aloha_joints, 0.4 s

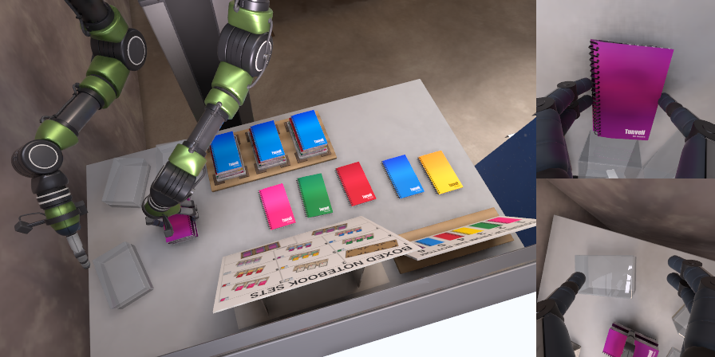R joints 32 -12 112 34 -55 111, 468 -422 160, 30 -29 -91, -91 -37 -19, 102, tips 0 -60 146, 12 59 147, -12 59 146. L joints -46 21 59 34 -53 122, 429 -208 42, 0 0 -100, 1 -100 0, 79, tips 0 48 145, 12 -48 147, -12 -48 146. Torso joints 760. Base. Camera 755 26 881, -40 6 -91, 27 96 -6
[-0.800, 0.360, 1.031, 0.588, -0.931, 2.133, 0.63, 0.000, 0.048, 0.145, 0.012, -0.048, 0.147, -0.012, -0.048, 0.146, 0.566, -0.215, 1.962, 0.586, -0.965, 1.935, 0.81, 0.000, -0.060, 0.146, 0.012, 0.059, 0.147, -0.012, 0.059, 0.146, 0.760, 0.000, 0.000, 0.000]

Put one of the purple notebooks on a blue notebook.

[-0.800, 0.337, 1.140, 0.556, -1.004, 2.190, 0.50, 0.000, 0.033, 0.144, 0.012, -0.035, 0.147, -0.012, -0.035, 0.146, 0.566, -0.215, 1.963, 0.586, -0.965, 1.935, 0.81, 0.000, -0.060, 0.145, 0.012, 0.059, 0.147, -0.012, 0.060, 0.146, 0.760, 0.000, 0.000, 0.000]
